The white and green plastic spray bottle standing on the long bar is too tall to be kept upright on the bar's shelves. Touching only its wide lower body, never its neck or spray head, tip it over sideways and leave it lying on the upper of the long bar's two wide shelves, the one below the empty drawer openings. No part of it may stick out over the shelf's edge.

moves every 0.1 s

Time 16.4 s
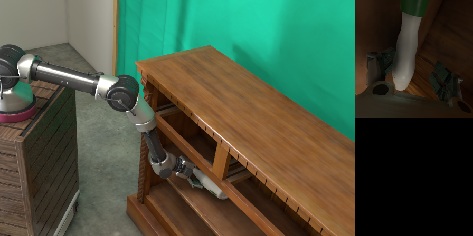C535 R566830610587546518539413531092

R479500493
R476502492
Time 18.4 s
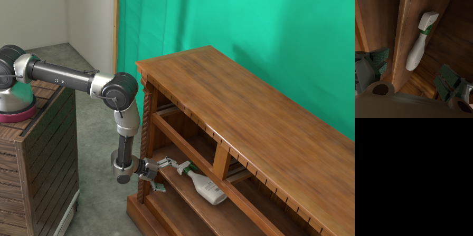C535 R528827599587546518539413531112

done
